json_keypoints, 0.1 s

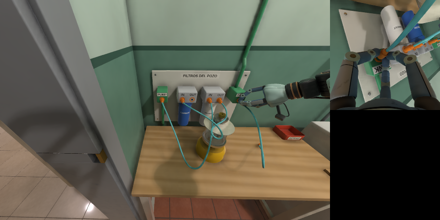R 583 -144 257, 56 56 -61, -7 76 64, 11, tips 0 -20 146, 6 8 145, -7 6 146. Base. Camera 110 213 523, 82 3 -57, 4 -100 0
{"arm": {"points": [515.3, -211.0, 329.4, 584.1, -155.4, 246.8, 581.9, -132.1, 266.4], "thumb": [0.0, -20.1, 145.6], "index": [6.3, 7.8, 144.7], "middle": [-7.2, 6.3, 146.3]}, "base": [0.0, 0.0, 0.000]}

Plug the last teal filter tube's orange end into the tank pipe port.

{"arm": {"points": [516.6, -207.1, 332.3, 585.8, -150.9, 251.3, 584.3, -135.1, 263.5], "thumb": [0.0, -7.6, 139.5], "index": [4.4, 4.0, 143.3], "middle": [-4.6, -3.8, 142.5]}, "base": [0.1, 0.0, 0.000]}
